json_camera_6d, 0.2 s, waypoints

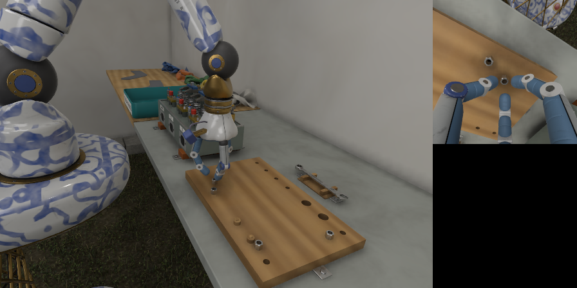R -4 63 636, -4 91 42, -39 -40 83, 23, tips 0 -20 146, 17 9 146, -17 10 147. Base. Camera 354, 4 -91 -41
{"arm": {"position": [-0.004, 0.063, 0.636], "rotation": [-0.920, 0.126, -0.371, -0.389, -0.400, 0.830], "gripper": 0.023, "thumb": [0.000, -0.020, 0.146], "index": [0.017, 0.009, 0.146], "middle": [-0.017, 0.010, 0.147]}, "base": [0.000, 0.000, 0.000]}

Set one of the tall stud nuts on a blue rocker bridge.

{"arm": {"position": [-0.003, 0.073, 0.640], "rotation": [-0.920, 0.131, -0.369, -0.390, -0.394, 0.832], "gripper": 0.023, "thumb": [0.000, -0.020, 0.146], "index": [0.017, 0.009, 0.146], "middle": [-0.017, 0.010, 0.147]}, "base": [0.000, 0.000, 0.000]}
